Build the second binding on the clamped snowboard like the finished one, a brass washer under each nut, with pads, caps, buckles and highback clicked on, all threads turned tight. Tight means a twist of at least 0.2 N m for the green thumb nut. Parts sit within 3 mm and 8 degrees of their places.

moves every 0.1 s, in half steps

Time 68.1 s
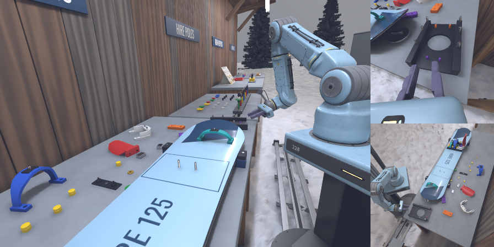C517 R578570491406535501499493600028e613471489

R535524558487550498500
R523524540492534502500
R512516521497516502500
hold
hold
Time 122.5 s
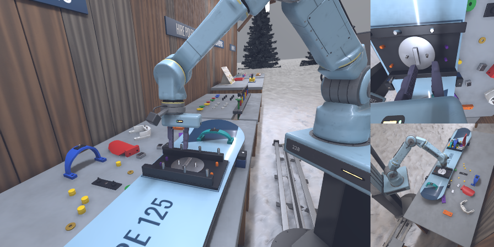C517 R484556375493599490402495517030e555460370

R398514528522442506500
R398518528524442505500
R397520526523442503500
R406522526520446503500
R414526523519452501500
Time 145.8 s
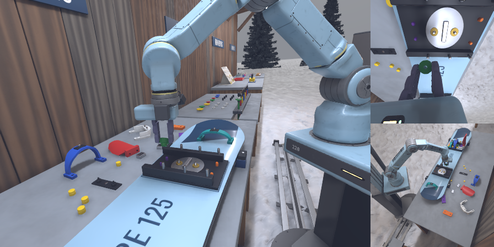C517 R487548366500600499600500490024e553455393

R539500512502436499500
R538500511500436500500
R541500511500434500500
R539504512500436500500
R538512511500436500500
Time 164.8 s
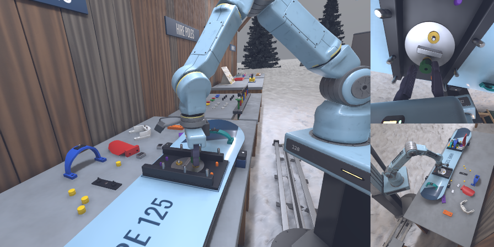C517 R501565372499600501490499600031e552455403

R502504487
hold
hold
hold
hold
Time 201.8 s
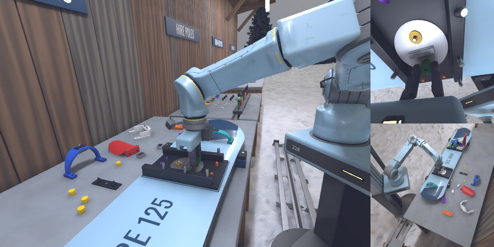C517 R503566370500600500544500590023e568491327

R504500500502542499500
R503500501502528499500
hold
hold
R501502502500506500510
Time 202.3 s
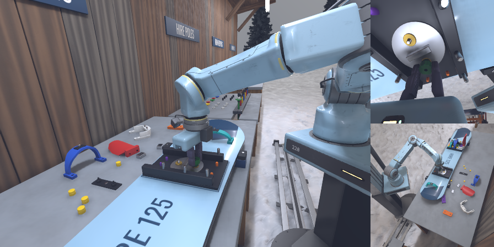C517 R504566370500600501559499581023e569493326

R499502503500506500508
hold
R500500500
R502498499
R503492501500498500500e504502495
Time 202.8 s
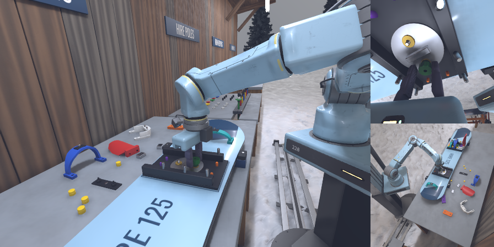C517 R504566370500600501561499579031e568494326

R503486501502496499500e505496497
R501482502502496499500
R500480500
R500486500
hold
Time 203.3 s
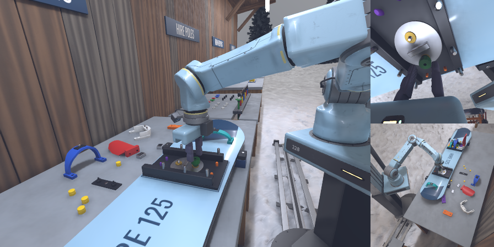C517 R504562370500600502559498581031e569492326

hold
hold
R499472510500492500500
R497446523499482498519
R491452549499462498500
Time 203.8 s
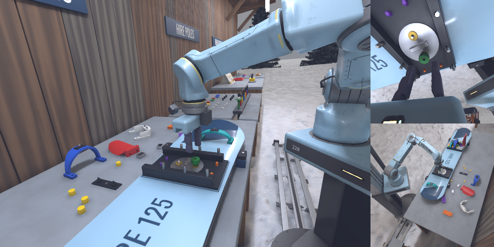C517 R504554374501600501551499586039e569486328

R486476568500444500500
R483494579500434500500
R485502582499432498500
R482506582499432498500
R482506582500432500500
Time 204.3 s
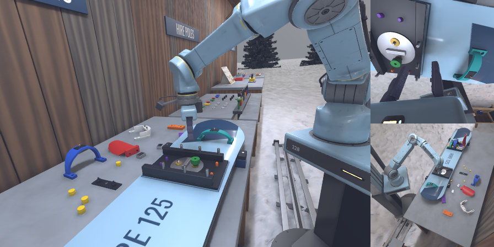C517 R499554396501600501491499600050e559474346

R484506581500432500500
R483506583500430500500
R483506583500430500500
R483506583500430500500
R482506582500432500500
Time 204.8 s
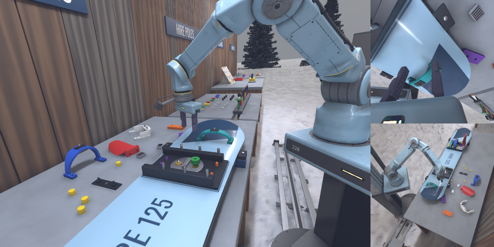C517 R494556419501600501432500573050e550467369

R482506582500432500500
R482506582500432500500
R483506583500432500500
R484508581500432500500
R484506581500432500500e483510579
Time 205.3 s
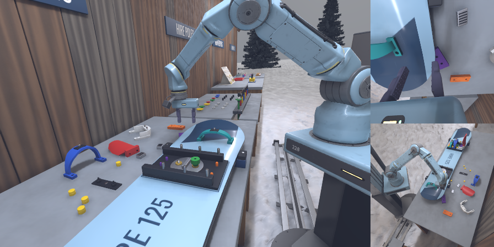C517 R490558441500600501402500518050e544466392

R482506582500432500500
R481508584500432500500
R481506584500430500500
R483506583500430500500
R484506581501432502500
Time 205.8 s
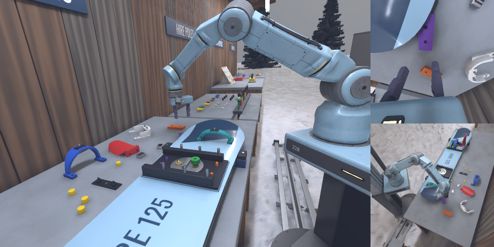C517 R485559464501600500411501455050e541471415

R482508582501432502500
R482510582501432502500
R482518582500434500500
R484534569500444500500
R488552555503456501500
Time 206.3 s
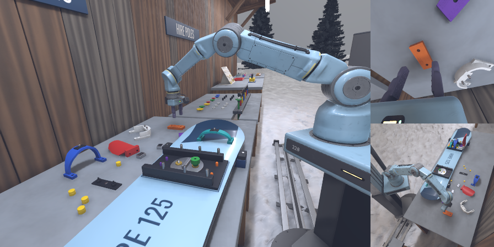C517 R480566484500600500451500413050e540482436

R493560532501472502500
R496554514501488502500
R499534503
R499512498500500500500
hold
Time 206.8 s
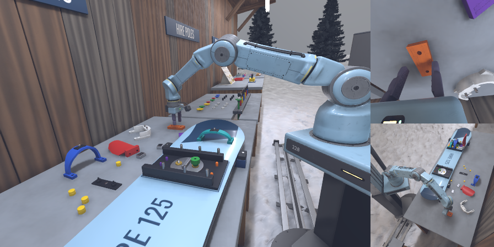C517 R480575487500600500459500409050e539490442

R500498500
hold
hold
R494516501
R488530502502498499500
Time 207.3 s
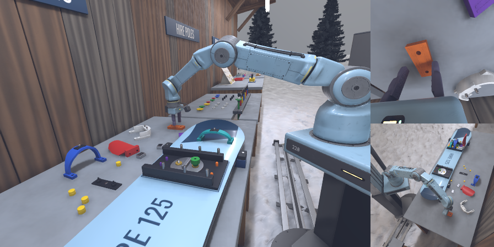C517 R479577488500600500459500409050e539491442

R491532505
R498522504
R502512503
hold
hold
R500498500500500500481
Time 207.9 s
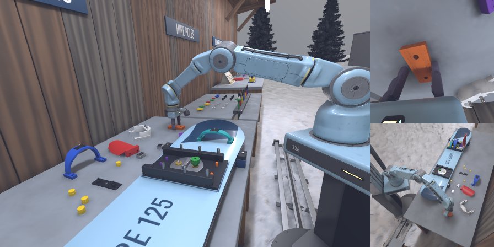C517 R478581488500600501460501408050e537495443

hold
hold
hold
hold
hold
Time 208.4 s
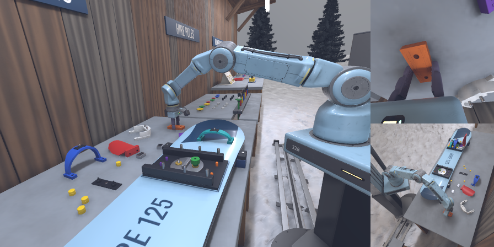C517 R478581488500600501460501408038e537495443

hold
R500500500500500500490
hold
hold
hold
hold
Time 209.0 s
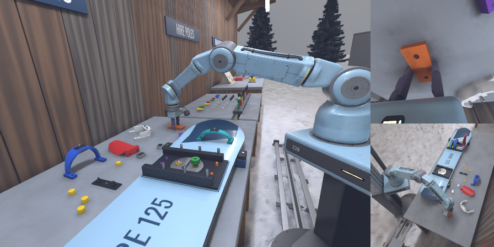C517 R478581488500600501460501408038e537495443

R502470496500498500500
R505442488500496500500
R511428466500488500500
R517434444499480498500
R524450422499472498500
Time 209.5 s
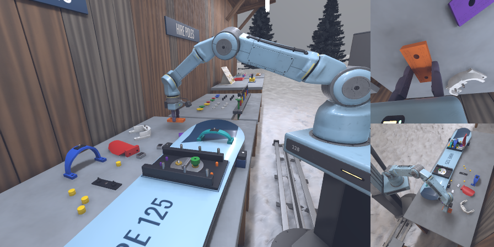C517 R480567482500600501468501405038e541482437

R530470407500468500500e522422437
R531478397500464500500
R533478396502462499500
R532480399502462499500
R532480399499464498500
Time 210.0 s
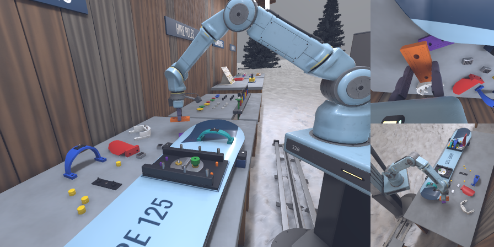C517 R489561456500600501500501400038e548463421

R532480399499464498500
R533480401500464500500
R532480399500462500500
R530480400499464498500
R531480402499464498500
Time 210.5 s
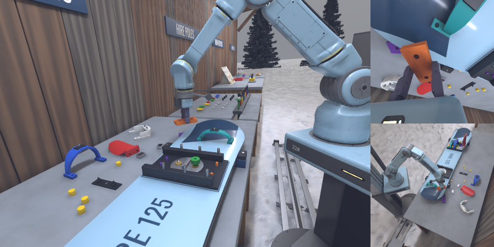C517 R497555428500600501534501406038e557450409

R532480399500464500500
R533480401500464500500
R531480402500464500500
R532480399499464498500
R531480402500464500500
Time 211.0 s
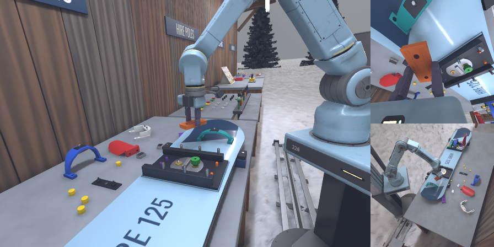C517 R506550401500600501564501423038e567442398

R531482402500464500500
R533480401500464500500
R530484400499464498500
R531492402499464498500
R528512412500468500500e507502459
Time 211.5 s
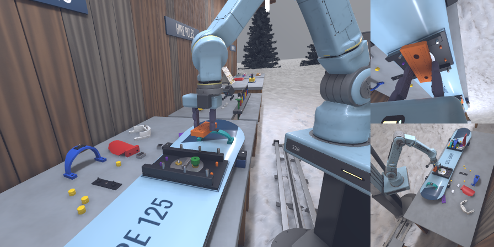C517 R515545374500600501586500449038e574439389

R525532423500472500500
R516552447500482500500
R508564470500490500500
R505564485500494500500
R502554495
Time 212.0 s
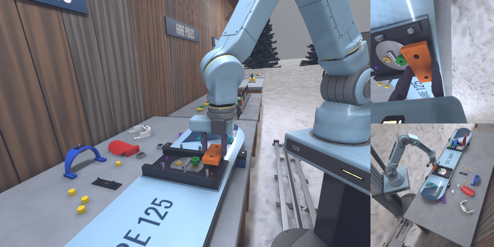C517 R519559361500600501593500464038e568444380

R499530498
R500510500
hold
hold
R498506504499502498500
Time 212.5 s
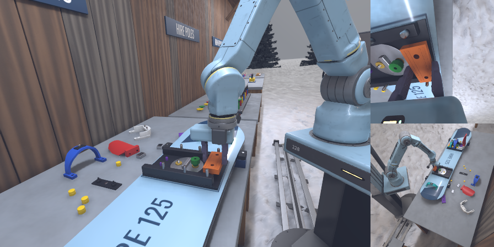C517 R519563361500600501593500464038e566446379

R498510508497504499500
R498514505498504501500
R501514502
R500518500
R500520500
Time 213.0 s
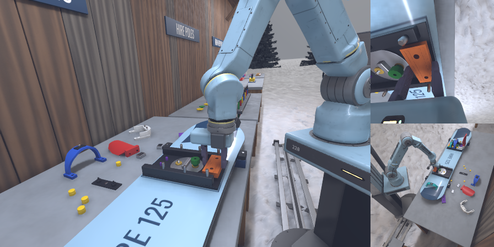C517 R519567362500600500592500462038e563448380

R500514500
hold
hold
hold
R500510500
R500518500
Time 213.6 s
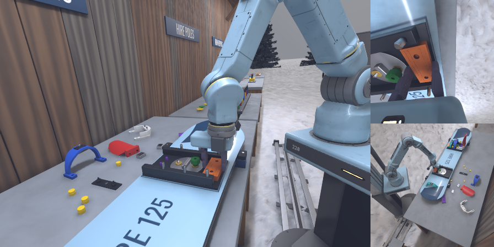C517 R519569362499600500592501462038e562449379

R500524500
R500530500
hold
hold
R499518503
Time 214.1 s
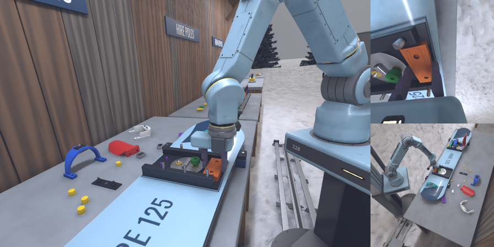C517 R519569362499600500592501462038e562450379

R499508503
R499500503
R498494501
R498492501
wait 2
R499492503501500497510
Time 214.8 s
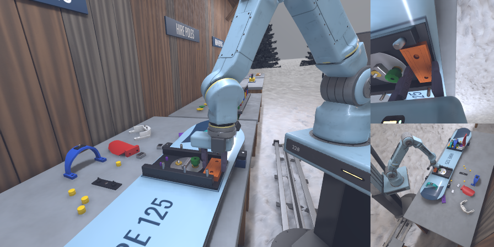C517 R519569362499600500592501462038e562449379

R499492503501500497507
hold
hold
R498494501
R500486500499500503500
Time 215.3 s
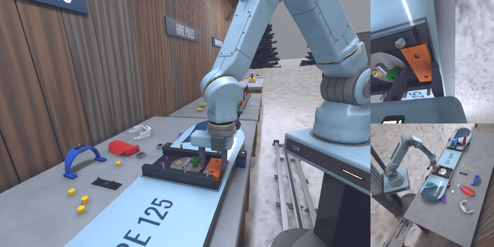C517 R519568362501600501592499462045e562449379

R502484499
hold
R499498498
hold
hold
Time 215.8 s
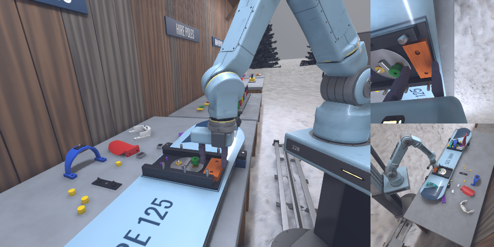C517 R519566361499600500592501462045e564447380

R500472504500504500500
R500444512499510498494
R502434531498526497500
R503442549499542494500
R502456564499554494500
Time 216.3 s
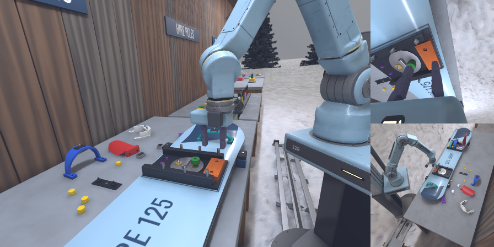C517 R519553368502600499584498445039e571441385

R502468572499560494500
R501478575500564491500
R502482572500562491500
R502482572502562492500
R501484571502560492500
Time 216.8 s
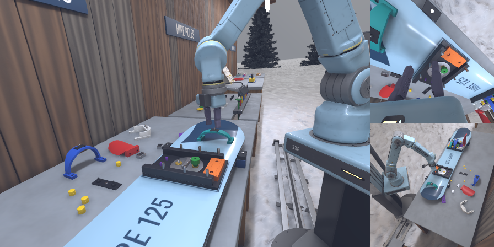C517 R520546387507600497539494408039e575437392

R501484571501562490500
R500484573503562489500
R502486572504560491500
R501496571506560490500
R502516561504552491500
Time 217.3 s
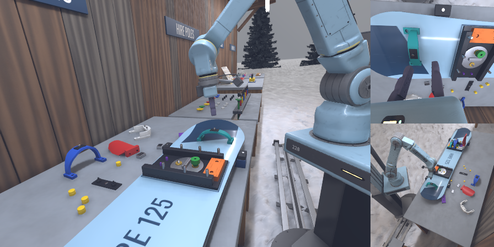C517 R520543407513599494482496402039e574437396

R502536547505542493500
R501548530502524496500e462526498
R501548513501510497500
R499532503
R500510500
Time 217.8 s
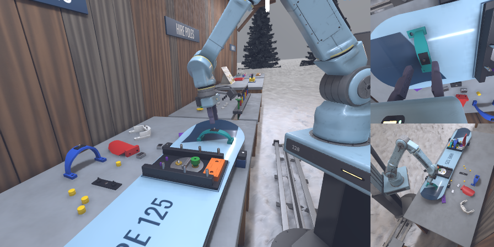C517 R521553414516598493461499408039e566443397

hold
hold
R498516504
R497532506499498498500
R500540504
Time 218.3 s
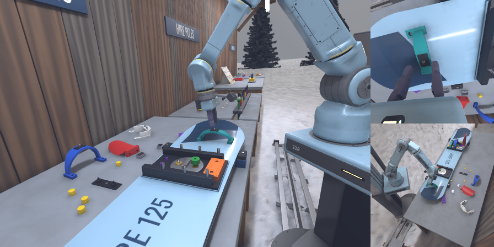C517 R520557415516598492462499408039e563445398

R504538502
R506530499
R505522502
hold
hold
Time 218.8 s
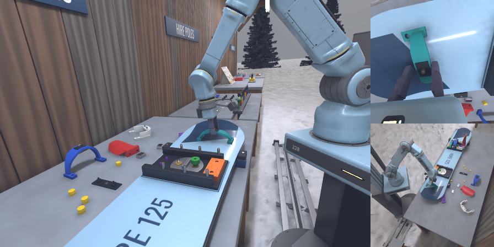C517 R521564415517598492462499407039e559448398

R500500500
R500500500500500500481
hold
R500500500
hold
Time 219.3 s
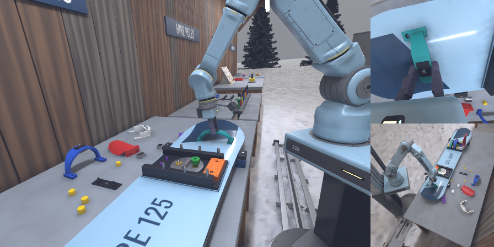C517 R521564415516598492462499407029e559448398

hold
hold
hold
hold
R498474497500504500500
R497446490500508500500
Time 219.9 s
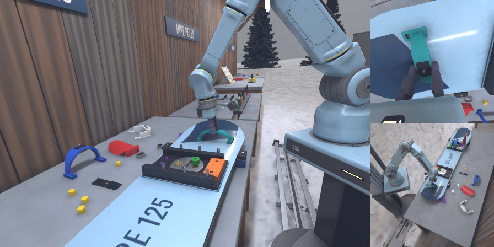C517 R521562415517598492461499408029e560447398

R493432476501522502500
R486436460504538502500
R480452445505552502500
R480468436504558502500
R479478434504562502500
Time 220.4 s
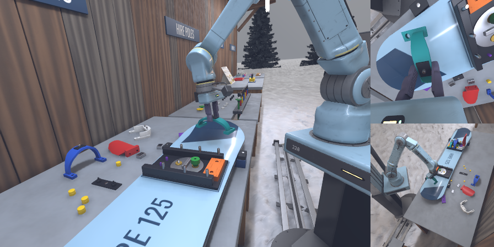C517 R517547403511599491430501428029e570441389

R479482434501564502500
R476484433501564502500
R476486433500562500500
R479484434498562501500
R477484435498562501500
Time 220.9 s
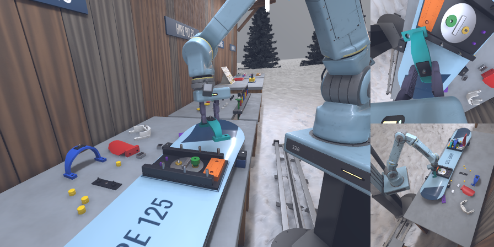C517 R511542385503599488402501479029e573442377

R477486435496564500500
R479492434496562500500
R480508440496556500500e503522445
R483526450497548499500
R488542470497530499500
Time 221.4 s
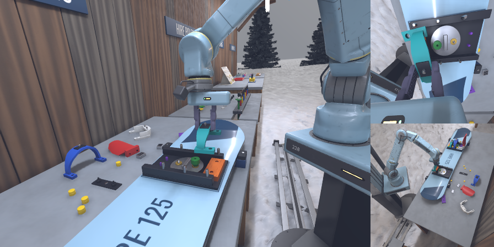C517 R506543369496599485405501532029e575447363

R495546487498514501500
R499530498
R502510499
hold
hold
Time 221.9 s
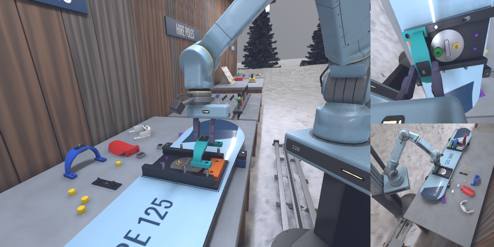C517 R505550367494599485408501538029e572450360

R499502498500498500500
R501506497499496503500
R501510497
R500512500
R500514500
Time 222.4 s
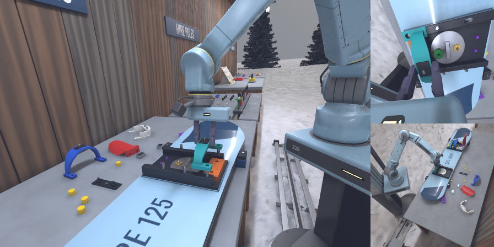C517 R505551366493599484407500537029e572450360

R500518500
R500522500
R500522500
R501514502
hold
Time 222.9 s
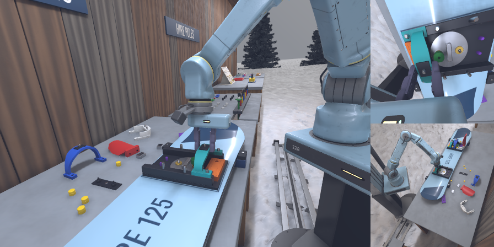C517 R505556366494599484407500537029e569452360

hold
R500506500502500499510
R500506500502500499507
R500506500501500502500
hold
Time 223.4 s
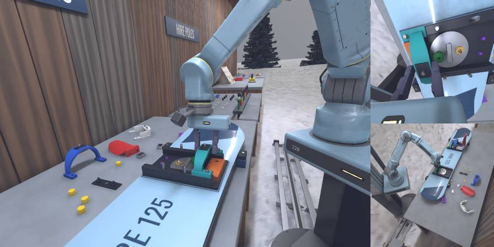C517 R505557366494599485407500537036e569453359

R500494500500500500500
R498484504499500498500
R496472505
R498464505
R502472503
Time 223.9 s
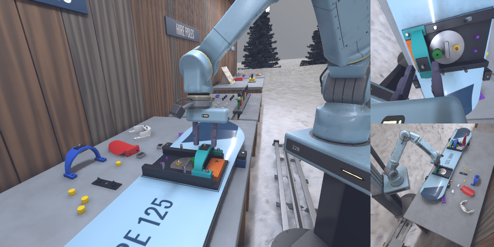C517 R505551367494599484407500537036e571450361

R502486503
hold
hold
hold
R491474505501490502491
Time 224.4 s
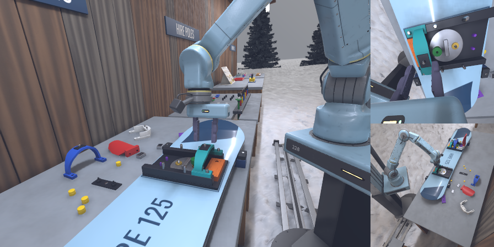C517 R505549368494599484407500536036e572449361

R482452513504478502500
R466464526506458503500
R453496534507442505500
R446518538510434506500
R445524541511432507500
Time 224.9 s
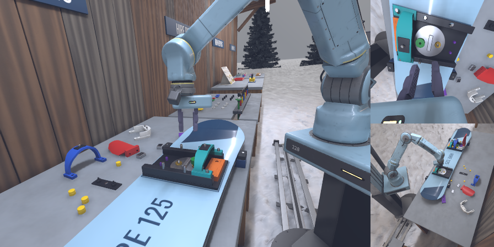C517 R494545376496599489401495489027e566450369

R447528540510432506500
R445528541509430504500
R447528540508434502500
R448528539508434502500
R445536541510430501500
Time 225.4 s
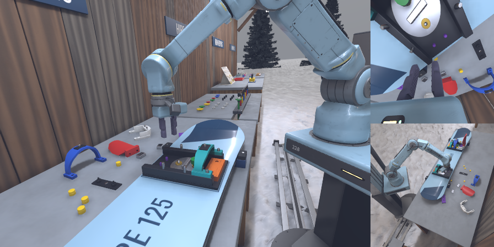C517 R479553387499600495428496431027e552460379

R447542537508434502500
R453554531507444501500
R465562527504458500500
R480566514503474501500
R492556507501488502500
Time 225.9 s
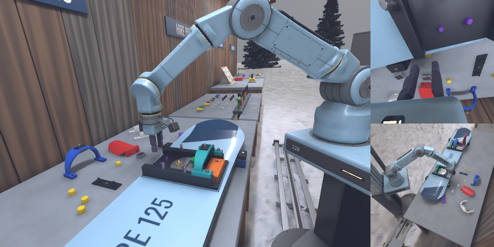C517 R470569393500600500461500408027e540474386

R498532501
R498512501500500500500
hold
hold
R498514501
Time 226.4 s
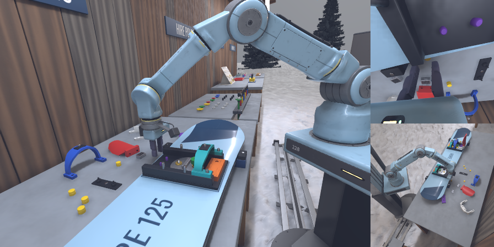C517 R470572394500600500462500408027e538476386

R495530503
R495540503
R499536503
R502528503
R502518503
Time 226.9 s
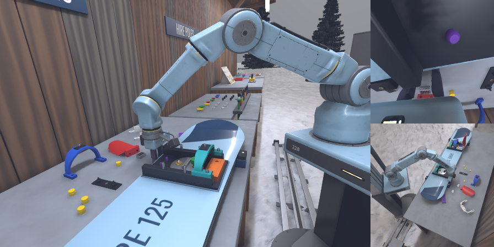C517 R469581395500600500462500408027e536482387

R501510502503500501500
hold
R500500500500500500500
R501500502500500500482
R500500500
